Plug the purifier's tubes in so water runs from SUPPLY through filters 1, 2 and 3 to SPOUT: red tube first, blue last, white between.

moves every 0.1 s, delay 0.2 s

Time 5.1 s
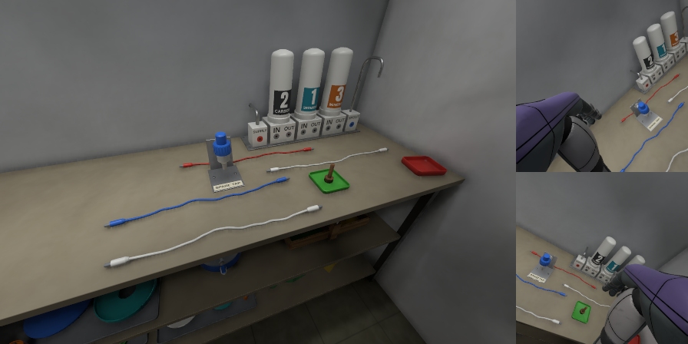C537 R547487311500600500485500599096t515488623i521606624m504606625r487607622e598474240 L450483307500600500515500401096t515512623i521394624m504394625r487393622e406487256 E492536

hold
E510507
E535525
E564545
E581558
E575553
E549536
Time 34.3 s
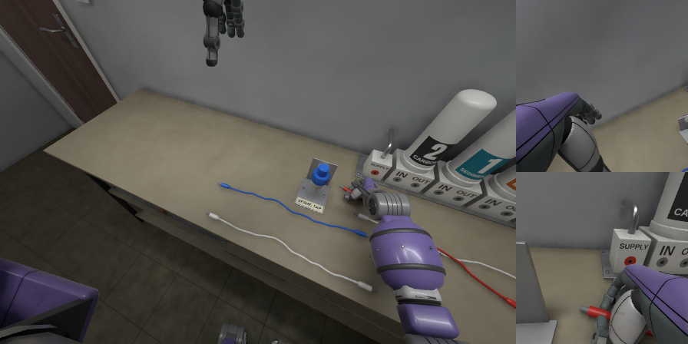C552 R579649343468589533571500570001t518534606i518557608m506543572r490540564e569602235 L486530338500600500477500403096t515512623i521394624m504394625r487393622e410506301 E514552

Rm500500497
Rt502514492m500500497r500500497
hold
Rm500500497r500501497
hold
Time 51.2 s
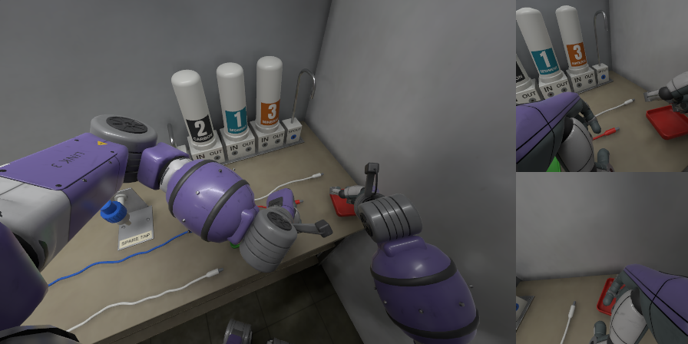C552 R556616325457566561590534526015t517526606i517568608m506543574r490540566e574602221 L524617305545589507516500401015t517474606i517432608m506456574r490460566e441562310 E514552

R499500500 B503494486
hold
hold
hold
hold
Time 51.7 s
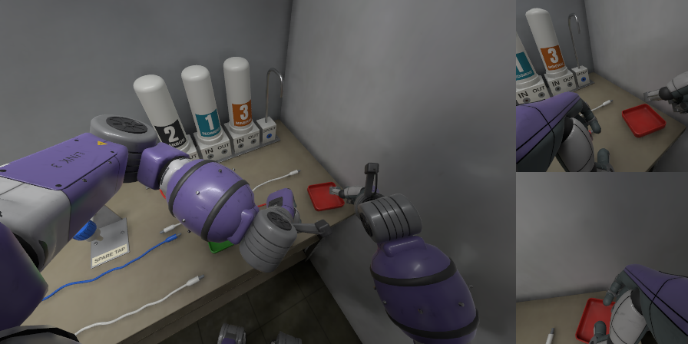C552 R556616325457566561590534526015t517526606i517568608m506543574r490540566e574602221 L524617306545589507516500401015t517474606i517432608m506456574r490460566e441562310 E514552

hold
L496505506
L492511512
L488516518
L487519521
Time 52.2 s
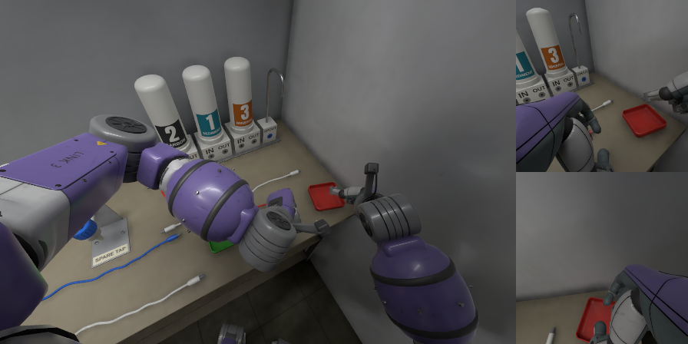C552 R556616325457566561590534526015t517526606i517568608m506543574r490540566e574602221 L523618307545589507516500401015t517474606i517432608m506456574r490460566e438562310 E514552

L485524524500499500500e483498496
L484527524e485500496
L486527522e488503496
L489527517e492506495
L493522511e497506496
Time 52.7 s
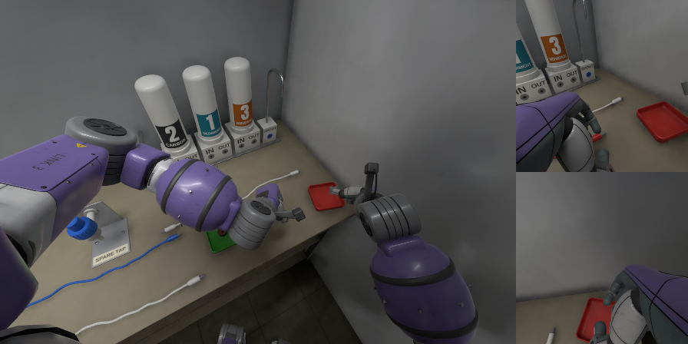C552 R556616325457567561590534526015t517526606i517568608m506543574r490540566e574602221 L515632320545589508517500401015t517474606i517432608m506456574r490460566e430562307 E514552

L495518506500499500500e500506497
L498511502
hold
hold
hold
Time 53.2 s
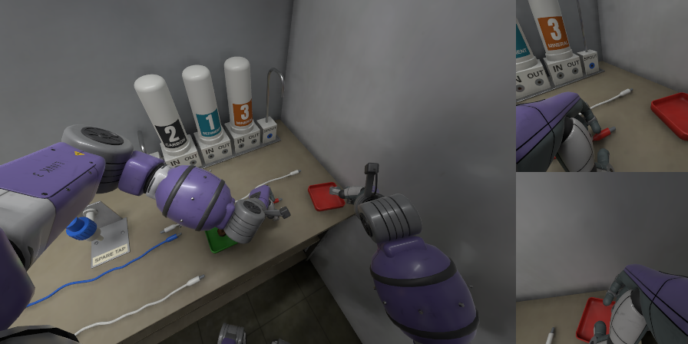C552 R556615325457566561590534526015t517526606i517568608m506543574r490540566e574602221 L513640323545589508517500402015t517474606i517432608m506456574r490459566e430564306 E514552

L497501504500496500500t500504500i499497500
L494504509500492500500
L495510517500490500500
L498515523500491500500i500499500
L502516520500495500500e511506500
